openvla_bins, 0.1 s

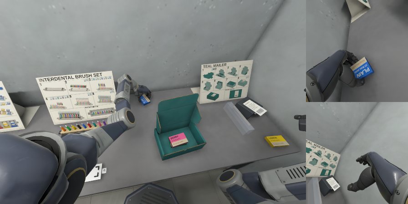R 527 6 402, 32 1 95, 32 -94 -10, 85, tips 15 -3 124, 21 96 127, 4 97 125, -12 98 121, -28 98 106. L -64 -23 885, 0 67 74, -86 38 -34, 55, tips 15 -9 124, 21 -78 125, 4 -79 125, -13 -77 122, -28 -90 109. Base. Camera 661, 0 -67 -74

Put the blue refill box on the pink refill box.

128 128 128 128 128 128 226 128 128 128 128 128 128 128 128 128 128 128 128 128 128 128 128 119 119 128 128 128 100 128 128 128 128 128 128 128 129 128 128 128 128 128 128 128 128 128 128
